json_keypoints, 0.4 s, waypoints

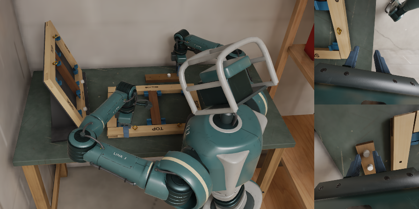R 508 -534 50, 0 0 -100, -68 74 0, 32. L 414 10 117, -1 0 -100, -49 87 0, 40. Base. Camera -212 761 1149, 40 -62 -67, -82 -57 4
{"right": {"points": [508.0, -533.4, 170.3, 525.1, -552.6, 50.3, 490.2, -514.7, 50.3]}, "left": {"points": [414.8, 9.6, 236.9, 399.3, 36.0, 117.1, 428.6, -16.3, 116.8]}, "base": [0.0, 0.0, 0.000]}

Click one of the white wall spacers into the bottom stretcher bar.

{"right": {"points": [508.0, -533.3, 154.3, 514.5, -541.0, 34.3, 500.9, -526.3, 34.3]}, "left": {"points": [415.3, 9.6, 237.2, 399.9, 36.2, 117.4, 429.4, -16.0, 117.0]}, "base": [0.1, -0.1, 0.000]}
